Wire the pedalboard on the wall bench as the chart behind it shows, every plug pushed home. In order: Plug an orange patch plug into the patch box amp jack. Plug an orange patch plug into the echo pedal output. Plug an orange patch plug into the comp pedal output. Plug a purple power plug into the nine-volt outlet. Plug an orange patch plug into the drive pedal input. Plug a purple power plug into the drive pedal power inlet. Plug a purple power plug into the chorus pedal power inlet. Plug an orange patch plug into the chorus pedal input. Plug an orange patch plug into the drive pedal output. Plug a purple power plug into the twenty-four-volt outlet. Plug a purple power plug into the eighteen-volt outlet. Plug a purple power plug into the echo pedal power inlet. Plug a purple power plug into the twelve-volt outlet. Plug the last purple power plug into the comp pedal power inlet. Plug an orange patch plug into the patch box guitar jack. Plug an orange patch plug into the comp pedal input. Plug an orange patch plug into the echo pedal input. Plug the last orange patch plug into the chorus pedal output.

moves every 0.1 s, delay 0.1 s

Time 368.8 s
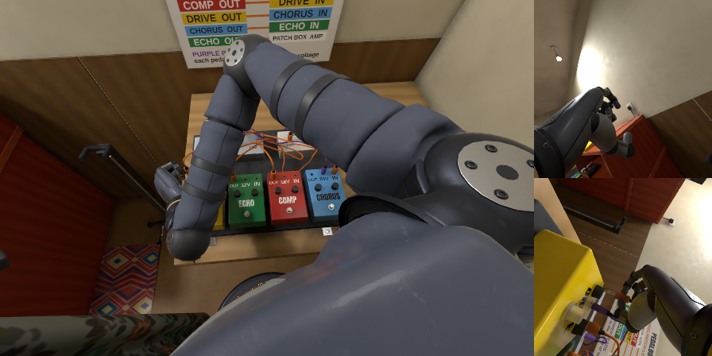C561 R451629322523535591403501524002t519534607i519557608m507545562r490544555l478542550e493565331 L373580282449551570530586459033t516486610i515420610m506457574r490460566l479461560e408615168 E465560

R501503499t501511495i501489493m500500501r500500501e504508501
R501503500t502513494i502487492
Rt502515492i503486491
Rt503517491i504484489
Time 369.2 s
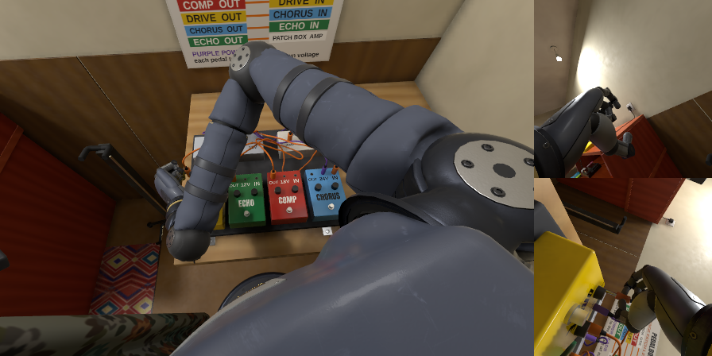C560 R451629322523535591403501524002t517534606i518557608m507545563r490544556l478542551e495568332 L373580282449551570530586459033t516486610i515420610m506457574r490460566l479461560e407615168 E465560

Rt504518489i504482487
R501500500t504520488i504481486
R501496500
R500495501
